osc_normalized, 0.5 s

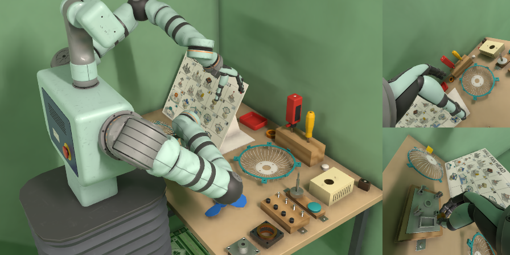R 356 84 90, 0 -1 -100, 59 80 -1, 10, tips 13 28 104, 20 51 105, 6 50 105. L 467 -17 332, 0 0 -100, -100 0 0, 81, tips 13 10 103, 18 -89 104, 3 -90 105. Base. Camera -285 -1021 1006, 43 72 -54, 84 -54 -5

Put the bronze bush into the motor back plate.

[-0.036, 0.310, -0.227, 0.000, 0.000, 0.150, 1.00, 0.000, 0.000, 0.000, 0.000, 0.000, 0.000, 0.000, 0.000, 0.000, 0.000, 0.003, 0.000, 0.000, 0.000, 0.000, -1.00, 0.000, 0.000, 0.000, 0.000, 0.000, 0.000, 0.000, 0.000, 0.000, 0.000, 0.000, 0.000]
